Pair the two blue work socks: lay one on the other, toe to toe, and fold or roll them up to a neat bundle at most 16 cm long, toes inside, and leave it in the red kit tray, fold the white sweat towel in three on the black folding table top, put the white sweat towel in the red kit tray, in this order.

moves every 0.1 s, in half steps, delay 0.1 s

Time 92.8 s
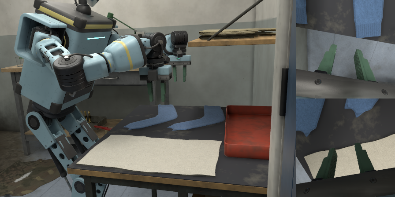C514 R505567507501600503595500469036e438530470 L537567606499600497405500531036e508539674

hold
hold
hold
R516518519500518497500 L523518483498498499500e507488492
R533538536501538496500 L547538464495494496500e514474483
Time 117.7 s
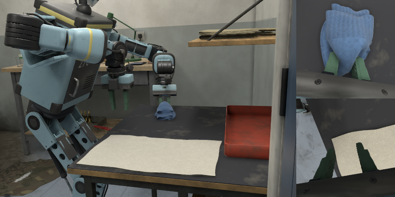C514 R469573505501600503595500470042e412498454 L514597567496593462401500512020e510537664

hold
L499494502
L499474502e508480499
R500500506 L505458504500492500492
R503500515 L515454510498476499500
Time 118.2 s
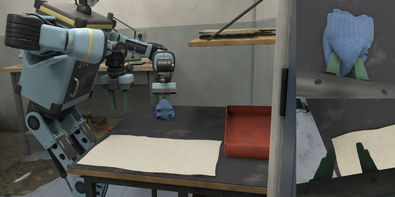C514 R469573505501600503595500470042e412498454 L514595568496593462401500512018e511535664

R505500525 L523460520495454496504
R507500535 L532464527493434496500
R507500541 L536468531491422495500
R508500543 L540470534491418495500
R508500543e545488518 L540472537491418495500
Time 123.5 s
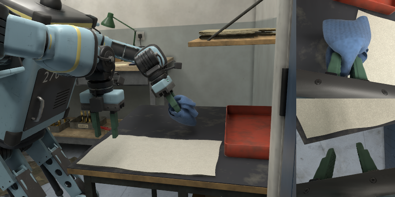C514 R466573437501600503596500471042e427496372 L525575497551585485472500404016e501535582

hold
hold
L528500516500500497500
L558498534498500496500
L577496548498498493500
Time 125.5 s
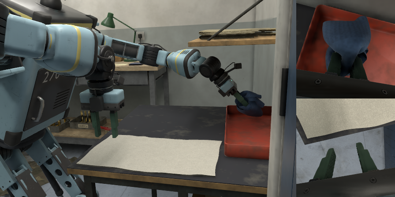C514 R466573437501600503596500471042e427496372 L598584533565574482473500404016e501531589

L503558497507498522500
L501546498506498524500
L500526497504500517500
L498510499502500507530
L497502500502500501500
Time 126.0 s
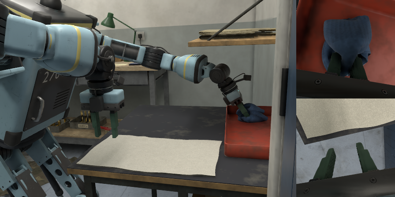C514 R466573437501600503596500471042e427496372 L599595532551585485473500404016e503533573

L497500500500500500540
L500496500500500500540
L501494498500500500540
L501492498500500500540
L500492500
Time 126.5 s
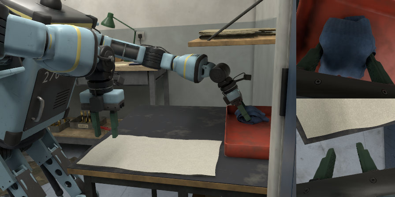C514 R466573437501600503596500471042e427496372 L599594532551585486473500404086e503533573

hold
hold
hold
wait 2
L492480503498500490500e495492546
L484458507494500479500
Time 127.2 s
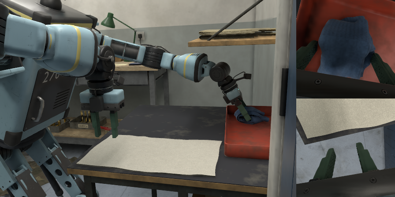C514 R466573437501600503596500471042e427496372 L599593532552584486473500404104e503532573

L468446512492500475500
L456444512492500475500
L436452516
L418466522502500504496
L411472524504500511500e474474567
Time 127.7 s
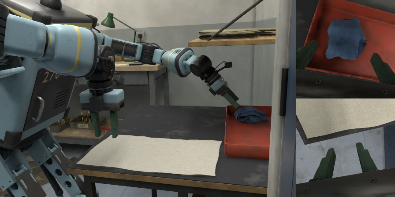C514 R466573437501600503596500471042e427496372 L586580536566573482473500404103e497530598

L410472523502502510482
L413470515504502514500
L418468509506500521483
L430468505506500524500
L442472503506500521500
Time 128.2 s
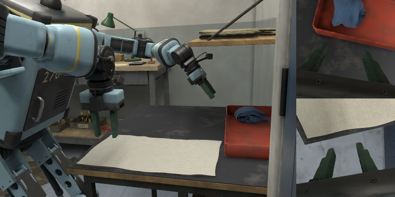C514 R466573437501600503596500471042e427496372 L565572540557581484473500404070e491524613

L465482501504500514500
hold
L498500499
hold
L498500499502502501500
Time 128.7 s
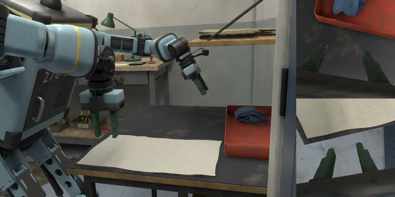C514 R466573437501600503596500471042e427496372 L556568541549586487473500404070e491521614

L476504488503514503500
L445512472507528504500
L423516461511538502500e499496502
L410518455513546503500
L407518452513548506500
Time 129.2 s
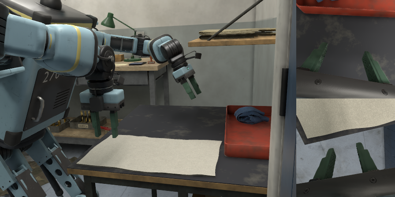C514 R466573437501600503596500471042e427496372 L544571534543588482452506413070e490521615

L404522452515550507500
L404520452515550505500
L404518452515548505500
L404520452513548506500e520506467
L406520453513550506500e522506459
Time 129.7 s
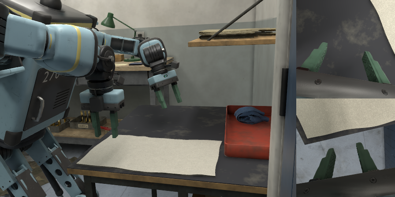C514 R466573437501600503596500471042e427496372 L517576520529593478417512445070e493523610

L406520453515550505500e524510450
R499500502 L406522453515548505490e527514441
R488514514492500501500 L406524453513548506500
R474528530483502501500 L406526456513548506482
R461544546475504502500 L407528458513548506500
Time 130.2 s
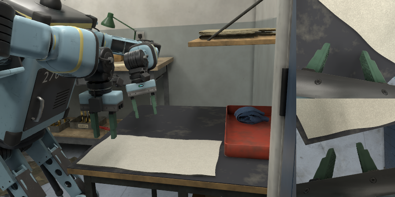C514 R464575439500600499596499471042e429496373 L491582507514597480401512490053e500527596

R452556553467504501500 L407528458513546506492
R456556549472502502500 L419526462512542505500
R469550536480502502500 L434522470510534503500
R482532521490502499500 L459514481506522502500
L484504491
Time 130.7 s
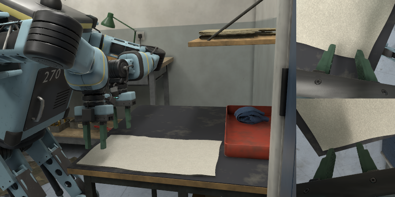C514 R454589451499597476595493470042e453504392 L470589498504599488405507529040e503533574

R499500502500500500500
R500500500
R500502500 L499502502
R482512506e506506508 L481510507
R460524513 L460522513
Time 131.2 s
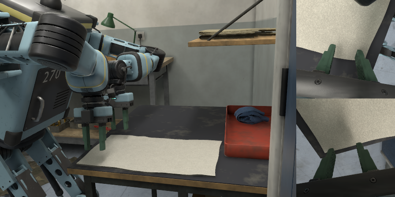C514 R453590451499597475595493469042e454505394 L469590497503599488405507531040e503533572

R456532515 L456530515e492522491
R467534511 L467532511
R481536507 L481534507
R490536502 L490534502
R500524500 L500524500
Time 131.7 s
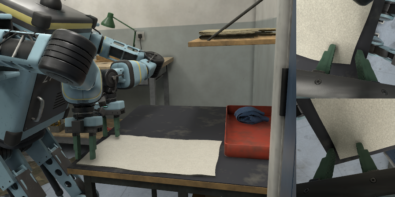C514 R444599454499597475595493470042e457513398 L460598500503599488405507531040e501539571

R504514498500500500489 L505510497500500500490
R508514497 L508508497
R511514496500500497480 L511508496500500500480
R519514493 L513508498
R515514495498502499490 L507508498500500500490
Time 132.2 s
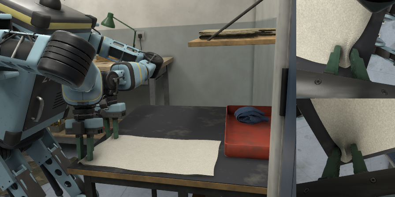C514 R445599454499597475595494470022e457514398 L461599500503599488405507531020e500540571

R516512493498502499490 L510508498
R512514495500500500494 L506508500502500501494
R515514495501500498495 L510508498502498501494
R512514495500500500500 L507510498
R512514495 L507510498500500503500
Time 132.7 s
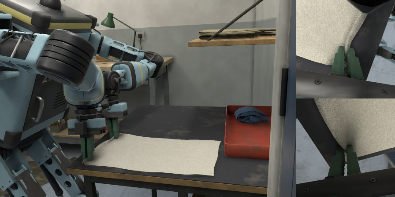C514 R447599453499597475595493469007e457514397 L463599499505599488405508530006e501540571

R510512495 L504508498
R498504499 L493500502
R485494503500500500490 L481488507502498501490
R485474503502500504500 L484470507502500504500
R497452500502498510500e495458490 L499452502503500508500
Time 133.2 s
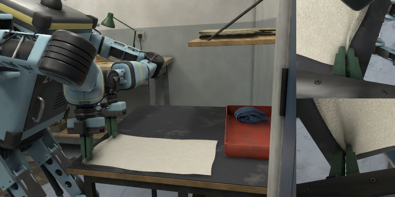C514 R446598454499597475595493469004e457514398 L461597500503599488405507530005e501540571

R519440493502498513500 L521440494505500512500
R537438487504500514500 L539438488505500515500
R555442482504500517500 L555442482504502517500
R569448478504500517500 L569448478506502518500
R580462474504500517500 L579462473507500516500
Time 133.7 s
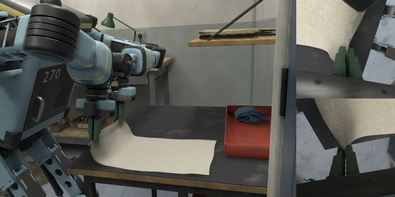C514 R455582451487597479595506470004e453501392 L470581497491599492405494531005e504530572

R587478472505500515500 L586476471505500515500e508474488
R588494470505500515500 L586494471504500514500e504484483
R587508472505498515500 L588508470504500511500
R585526475505498515500 L584526472503500508500
R579542475503500515500e528536532 L577540474502502504500
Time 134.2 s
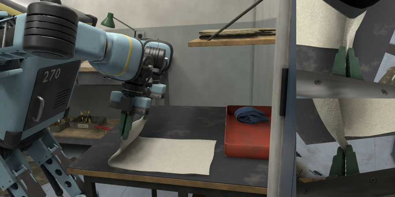C514 R476578444474595483593521471004e452500392 L492578490478598497407480531004e506525568

R565554479504500514500e531538540 L561552478502502504500
R547560485504498514500 L548560483503500508500
R531558492504498511500 L532560488505500515500
R517554496502498510500 L516554493507500522500
R511532496 L510532495506500518500
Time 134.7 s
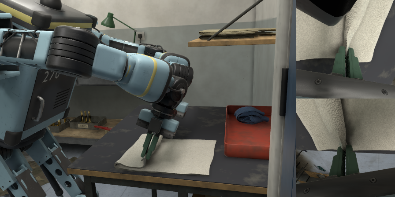C514 R492593439460591487589536473004e459511401 L508593484467594501410468531004e504531558

R511510496502500501517 L510510498502500507517
R511498496 L510498498
R510498498500500500533 L511496496500500500527
R513498498 L512496495498500496500
R514496496 L512496495498500487500
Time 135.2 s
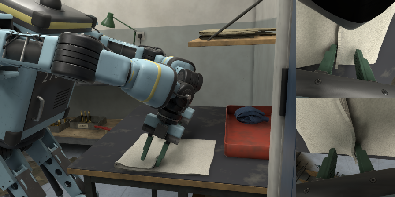C514 R495595438459590488589537473042e460514404 L511595483461592502412463530042e502532552

R518482494 L518484494496500480500
R525468492 L526470494491500477500
R543472490508502488500 L545472491480498475500e513476534
R561484487515506473500e492484482 L563486488467496474500
R575492483520508464500e488492474 L574496487460496476500
